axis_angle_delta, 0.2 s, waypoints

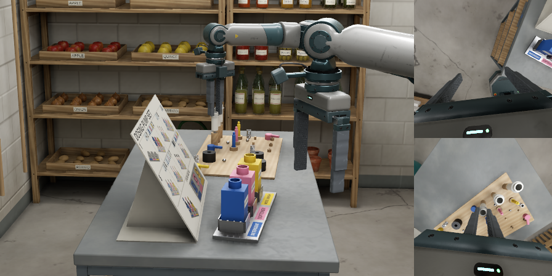R 483 -704 133, 0 0 -100, -97 -25 0, 22. L 674 310 254, 0 0 -100, 0 -100 0, 128. Base. Camera 1323 1401 679, -35 -90 -27, -93 36 0

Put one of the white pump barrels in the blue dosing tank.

right position: 0.1 0.0 1.6; gripper: 0.1
left position: 0.0 0.0 0.0; rotation: -0.92 0.40 -0.01 0.1
base: 0.0 0.0 0.0
